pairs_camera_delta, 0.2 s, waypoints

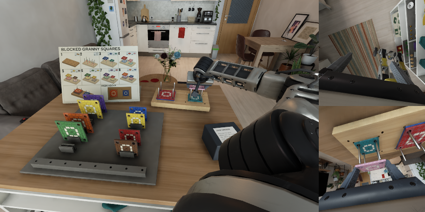R 190 -101 751, 12 20 97, -99 -10 14, 75. L -397 287 -52, 0 83 56, 60 -45 66, 110. Base. Head -53 34. Camera 449, 0 -83 -56

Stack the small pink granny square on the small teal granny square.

R: position x=+1 y=+7 z=+5 rotation rx=+0.0 ry=+0.0 rz=+0.0 grip=-10 | L: position x=+0 y=+0 z=+0 | base forward=+0 left=+0 turn_left=+0.0 | head pan=+0.1 tilt=+0.0
